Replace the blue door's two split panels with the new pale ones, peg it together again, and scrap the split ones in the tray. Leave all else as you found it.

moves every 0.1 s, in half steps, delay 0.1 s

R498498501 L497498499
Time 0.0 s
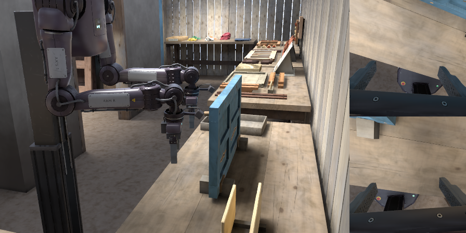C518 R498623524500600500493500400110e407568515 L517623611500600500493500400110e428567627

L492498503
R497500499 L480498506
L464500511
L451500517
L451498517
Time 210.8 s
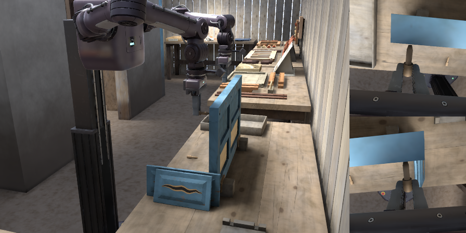C518 R518590539500600500468500405015e468497490 L562590674500600500468500405015e506509719

R507498496 L507498496501500502500e516488488
R508498495501498502500 L508498495
R508498495 L508496495
R507498496 L506498494
R505498497 L507498496
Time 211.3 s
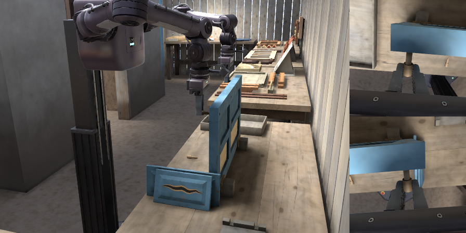C518 R521590538499600500469500405015e469497491 L565590673499600500468500405015e508507717

R507500496 L510498496
R507500496 L508498495
R507500496 L508498495e515488486
R508498495 L508498495
R508498495 L508498495
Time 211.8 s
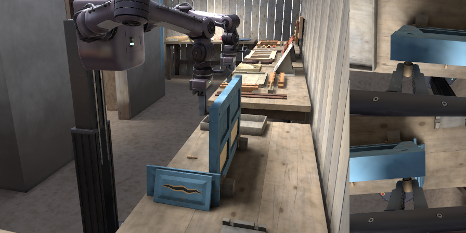C518 R523590537499600500469500405015e470497492 L568590672499600500468500405015e510506715

R507498496 L507498496
R507500496 L507496496
R507500496 L507498496
R507498496 L507498496e513492487
R505498497 L505498497e511488488
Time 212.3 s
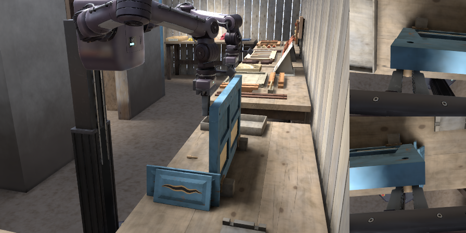C518 R526590536499600500469500405015e472498493 L571590671499600500468500405015e513505713

hold
L499498498
hold
hold
R499500498502500499526 L499498498500500500526
hold
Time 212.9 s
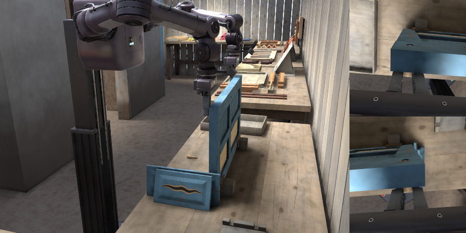C518 R527590536499600500469500405015e472497493 L572590671499600500468500405015e514504712

hold
hold
hold
hold
hold
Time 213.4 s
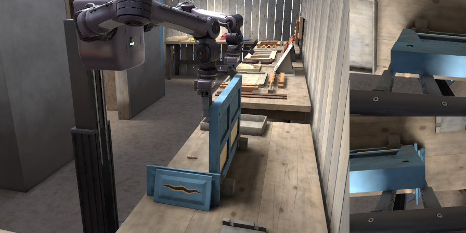C518 R527590536499600501469500405041e472498493 L572590671499600500469500405041e514504712

hold
R491498501 L489498502
R480498506 L477498505e491496508
R462498510 L462498510e480494517
R443500515 L443498515
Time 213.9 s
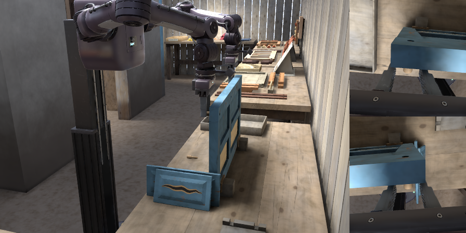C518 R524590537499600501469500405041e471498492 L569590672499600500468500405041e512503713

R436500515500496500534 L433500514
R436502508500490500500e477498486 L435506506
R440506491500476500500 L438520485
R442514468500458500500 L437538457
R442518454500444500500 L435552435
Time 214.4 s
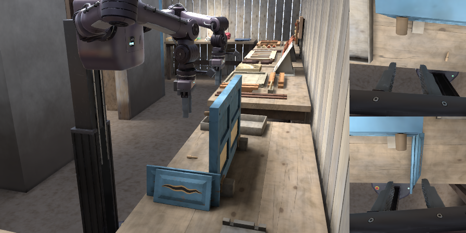C518 R508591538499600500483500401056e463498487 L552594672500600500469500405041e502507721

R440520446500438500500 L432560423
R438520444500436500500 L428562420e543500468
R438520444500434500500 L428562420499500498500
R440518446500434500500e419514481 L431562421
R441518445500434500500e415516485 L429564422e558534439
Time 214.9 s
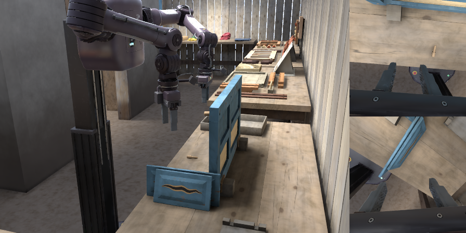C518 R492597523500600500541500409075e443502478 L534611651500600500469500405041e511508715

R442520439497434499500e411524490 L430564424
R443522432494434499500 L433564424
R446522423493434500500 L440570429
R447524413490434499500 L449580442e526576433
R449524405487434499500 L464590462
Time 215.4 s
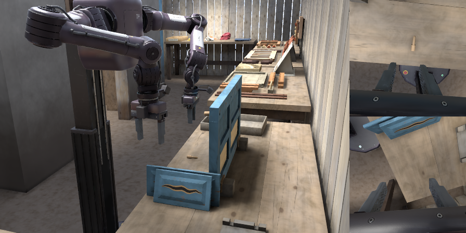C518 R478602507501600497584498445075e416509477 L518628632500600500469500405041e527520695

R453522400485436498500e415522526 L478602481
R455522396483436499500e424506529 L493606493e487572473
R456524393483434499500 L498598501
R458522394482434497500 L500576504
R456522393482434497500 L502548503
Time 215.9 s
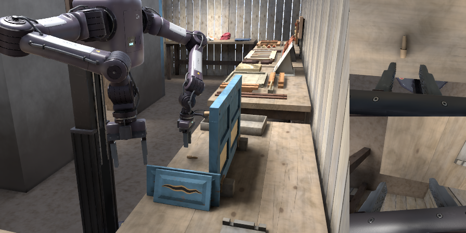C518 R464610475508599486599493510075e391515485 L512657626500600500469500405041e526540684

R456524393485436498500e458500527 L499526503
R458524394483436496500e471500521
R462520403483438496500e484496512
R463518417485446498500e495492503
R474512436489458498500e503498498 L499500503
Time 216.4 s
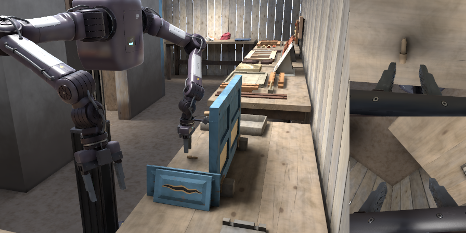C518 R453617446521596480577497564075e381514492 L512662626500600500469500405041e525544682

R484508460493472500500
R492502479496484500500
hold
hold
hold
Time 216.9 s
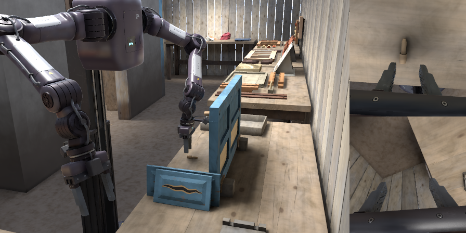C518 R449619437525595480563500577075e381514491 L512663626500600500468500405041e525544682

R499498503
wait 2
R502496506 L499500503
hold
L500500504
hold
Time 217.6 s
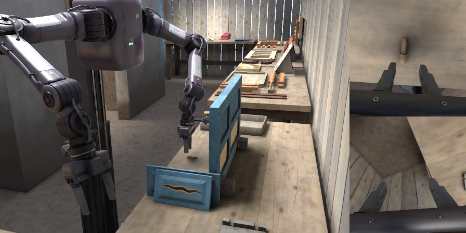C518 R450619438525595480563500577075e381514491 L512663626500600500468500405041e525544682

hold
L503504508
L505512516499502498500
L504528514
L502544506
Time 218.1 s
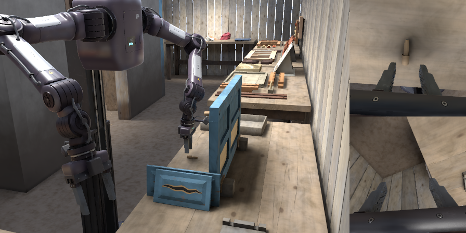C518 R450619438525595480563500577075e381514491 L513663627500600500468500405041e524544683

L499542503
L498532501
L498518501e502508485
Le504500491
hold
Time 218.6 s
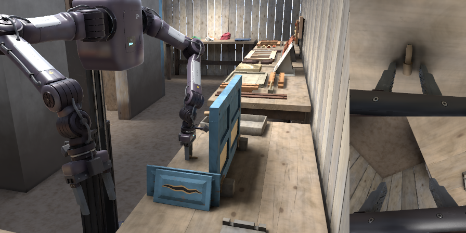C518 R450619438525595480563500577075e381514491 L513673628500600500468500405041e523549680

L499498503500500500460
hold
hold
hold
hold
L499500503
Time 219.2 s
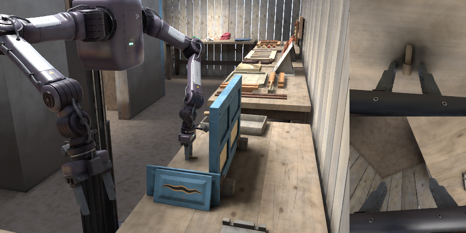C518 R450619438525595480563500577075e381514491 L513673628500600500468500405033e523548680

hold
L499500503
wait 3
L499498503
L499488503
L498472501
L500448500
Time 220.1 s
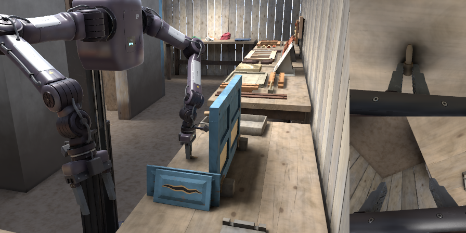C518 R450619438525595480563500577075e381514491 L514672628500600500468500405015e523548680

L501426497
L505412490e516456514
L510406479e520454502
L517398468
L521392458
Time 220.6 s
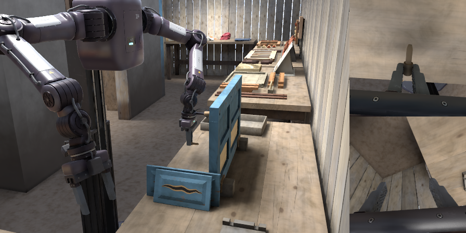C518 R450619438525595480563500577075e381514491 L515652625501600499468500405015e526538685

L521388456
L521388456e524452471
L523388457500498500500e523446466
L523388457e521440463
L521388456e521418456
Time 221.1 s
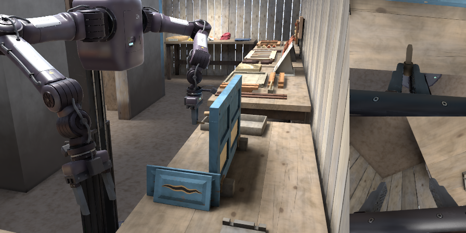C518 R450619438525595480563500577075e381514491 L521622613501600499468500405015e532525681

Re504498495 L523392457e517404452
L527408464e508416460
L528428470e501434468
L534450476e498442471
L539468482e496454472
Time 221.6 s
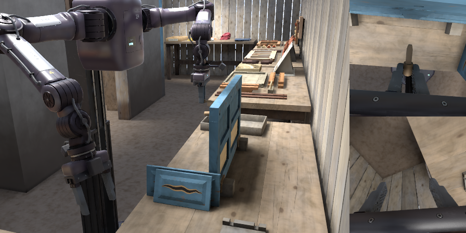C518 R450619438525595480563500577075e381513491 L528597603501600500468500405015e535503672

L537480488500500500500
L528490492
L515496498
hold
L498498504
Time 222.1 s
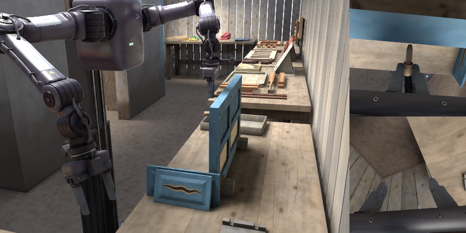C518 R450619438525595480563500577075e381513491 L537590598500600500468500405015e535496668

hold
hold
hold
L501500502
L504500500
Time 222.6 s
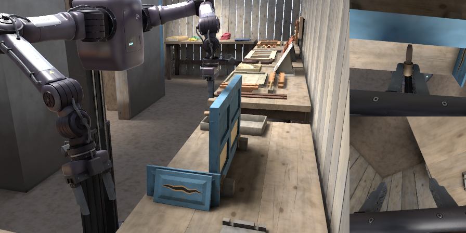C518 R450619438525595480563500577075e381513491 L537590598501600500468500405015e535496668

L507500500501500502500
L508500502
L510500501
L509500499
L509498499
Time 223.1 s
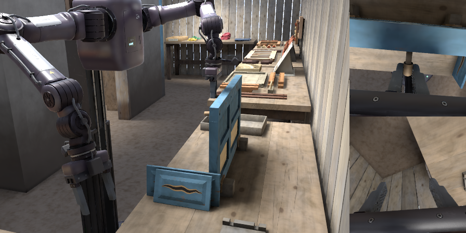C518 R450619438525595480563500577075e381513491 L540590597500600501468500405015e535497667

L509498499
L511498498
L509500499
L509500499
L509498499
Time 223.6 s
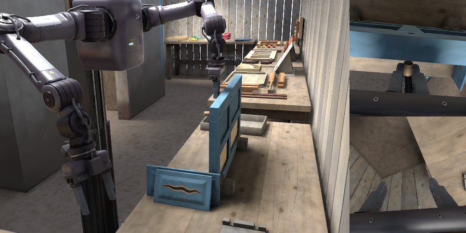C518 R450619438525595480563500577075e381513491 L543590596500600501469500405015e535497666

L509498499
L509500499
L509500499
L509498499
L507498500
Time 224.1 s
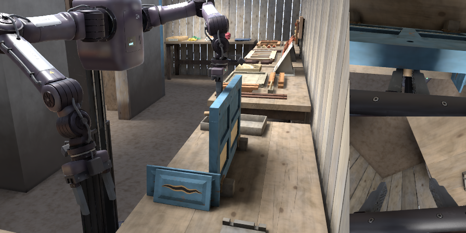C518 R450619438525595480563500577075e381513491 L546590595500600501468500405015e535497664

L504500502
hold
hold
hold
L501498502500500500525
hold
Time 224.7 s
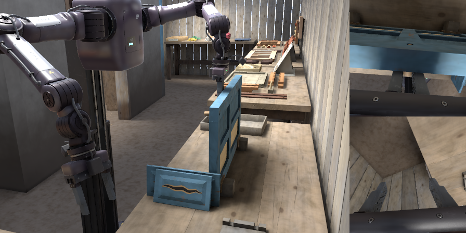C518 R450619438525595480563500577075e381513491 L546590595500600501468500405015e535497664

hold
hold
hold
hold
L493500504
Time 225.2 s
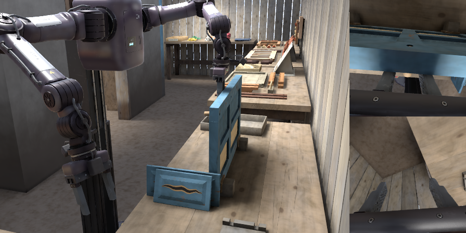C518 R450619438525595480563500577075e381513491 L547590595499600501468500405040e535497664

L482500509
L468500513
L452498518e498496515
L444498528e496492524
L453496537
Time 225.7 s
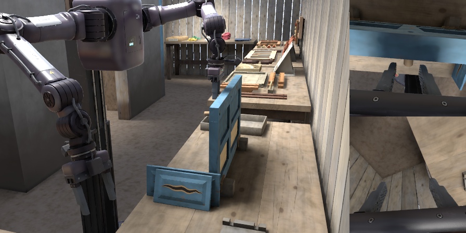C518 R450619438525595480563500577075e381513491 L540590597500600501468500405040e535497666

L469494553
L493490575e483488570
L512486597e470474583
L520484610e460480597
L522482616e451498602
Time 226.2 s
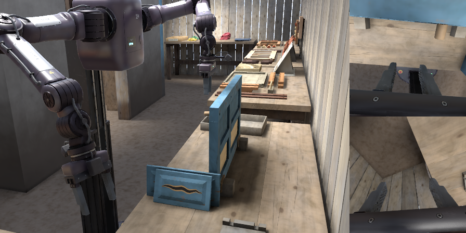C518 R450619438525595480563500577075e381513491 L535588614500600500468500405040e530493683

L525482617e445508599
Re500508500 L523484611e442512587
L520486599
L514488579
L510492553
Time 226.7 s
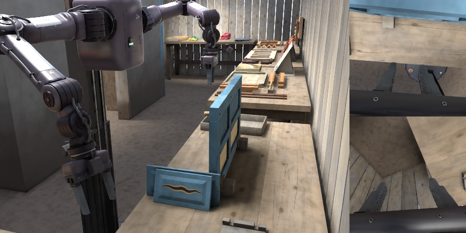C518 R450618438525595480563500577075e381514491 L541584644499600500468500405040e515496709

L505496530
L501498513
hold
hold
B500501500
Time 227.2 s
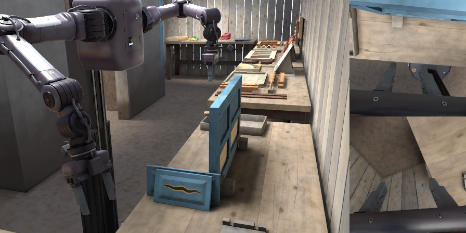C518 R450619438525595480563500577075e381514491 L543583651499600501468500405040e510498714

B500506501
B501513502
B501522503
R501494509 L504502510 B501530504
B502537505
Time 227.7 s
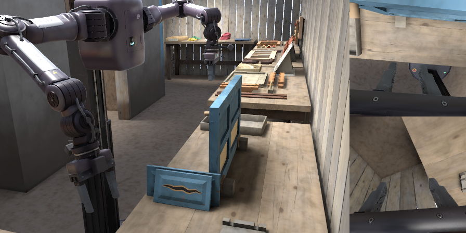C518 R452619442525595480563500578075e384514496 L544582656500600501469501405040e511498720

B503543505
B502548506
B502553507
B503558508
B503562508
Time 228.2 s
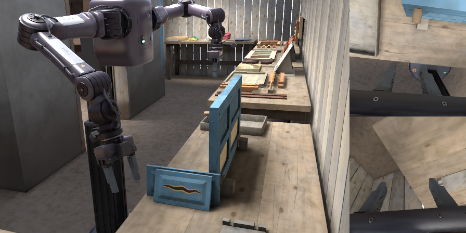C518 R465619467525595480561500579075e395514518 L553583682499600501471501404040e517498745

B502564509
B503566509
B503567509
B503567509
B503566509
